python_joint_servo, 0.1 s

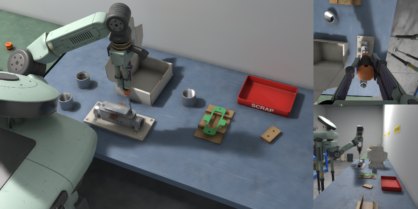R joints -51 112 52 107 54 115 15, 575 -55 242, -1 0 -100, -100 -5 1, 31. Torso joints 590. Base. Camera -346 -634 1249, 61 31 -72, 41 -91 -5
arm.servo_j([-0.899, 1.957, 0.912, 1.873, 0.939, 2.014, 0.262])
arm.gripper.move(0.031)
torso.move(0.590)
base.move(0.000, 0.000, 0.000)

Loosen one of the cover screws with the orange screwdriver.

arm.servo_j([-0.892, 1.953, 0.912, 1.870, 0.944, 2.021, 0.748])
arm.gripper.move(0.000)
